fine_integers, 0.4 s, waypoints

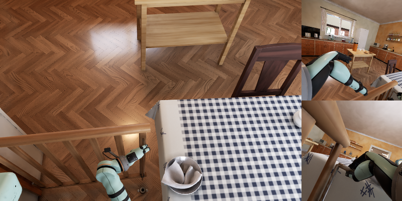R 476 -416 785, 51 -58 -64, 0 -74 67, 0, tips 12 33 104, 17 41 104, 4 35 102. L 482 134 1131, 7 -87 -49, -98 3 -19, 81, tips 13 10 103, 18 -89 104, 3 -89 105. Camera 109 -358 1779, 52 -9 -85, -12 -99 3
47600,-41639,78514,23363,2488,6364,0,1229,3278,10353,1749,4061,10436,404,3514,10186,48197,13398,113100,15002,-17377,10765,8060,1271,1027,10333,1783,-8897,10428,343,-8946,10526

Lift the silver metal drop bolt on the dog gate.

42537,-40827,78902,23360,1562,5858,0,1564,5906,9007,1547,2233,9404,451,3188,9935,48153,13574,113097,14992,-17352,10791,8060,1270,1025,10334,1784,-8896,10429,343,-8945,10527
